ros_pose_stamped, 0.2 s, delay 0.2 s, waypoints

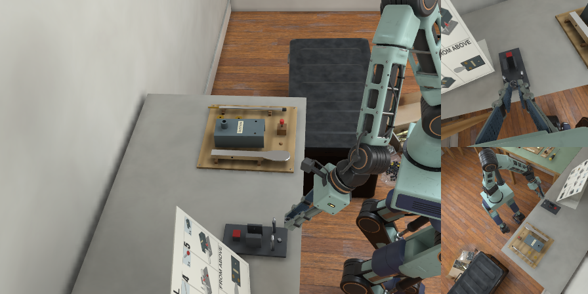R 319 336 931, 54 14 -83, 25 -97 0, 17. Base. Camera 113 1065 1957, 33 -63 -71, -92 -39 -9
pose: {position: {x: 0.3188, y: 0.3355, z: 0.9313}, orientation: {x: -0.948, y: -0.122, z: -0.292, w: 0.038}}
gripper: {position: 0.0170}
base: {forward: 0.0000, left: 0.0000, turn_left: 0.000}

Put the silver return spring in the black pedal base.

pose: {position: {x: 0.3282, y: 0.3393, z: 0.9111}, orientation: {x: -0.948, y: -0.128, z: -0.289, w: 0.038}}
gripper: {position: 0.0108}
base: {forward: -0.0001, left: -0.0001, turn_left: 0.000}
